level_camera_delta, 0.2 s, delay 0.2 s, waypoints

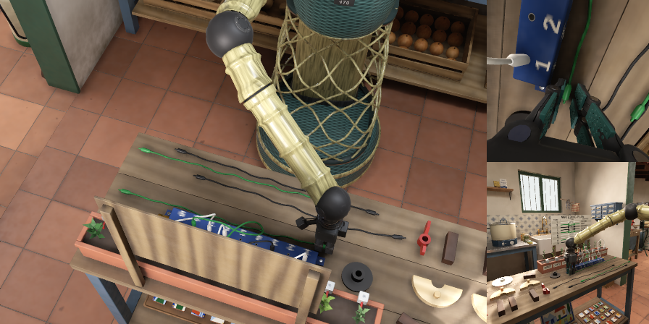R 223 1483 643, 4 100 -2, 30 0 95, 20. Base. Camera 2308, 0 85 52, 100 0 0

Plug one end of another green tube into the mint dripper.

R489498503500500500500 B500500500
